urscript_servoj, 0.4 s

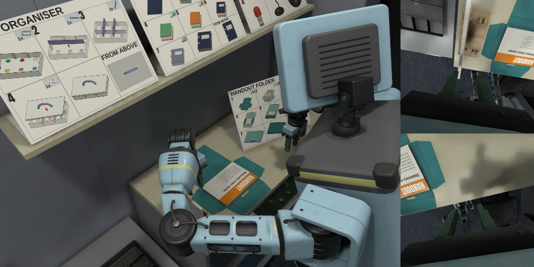R joints 81 74 -70 142 80 -88 79, 309 -281 136, 1 6 -100, -21 -98 -6, 45. L joints 103 35 -75 96 93 -108 49, 477 181 213, -18 4 -98, -23 -97 1, 41. Torso joints 455. Base. Camera -9 741 1063, 48 -61 -63, -81 -58 -6
servoj([1.4208, 1.2875, -1.2203, 2.4750, 1.3884, -1.5309, 1.3739]) # right
rq_move(151) # right
servoj([1.7966, 0.6112, -1.3108, 1.6752, 1.6204, -1.8814, 0.8480]) # left
rq_move(161) # left
set_torso([0.455])
set_base([0.000, 0.000, 0.0000])

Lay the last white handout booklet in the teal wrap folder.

servoj([1.4202, 1.2904, -1.2201, 2.4772, 1.3882, -1.5293, 1.3734]) # right
servoj([1.7971, 0.6112, -1.3105, 1.6780, 1.6211, -1.8819, 0.8509]) # left
set_base([0.016, -0.004, 0.0150])
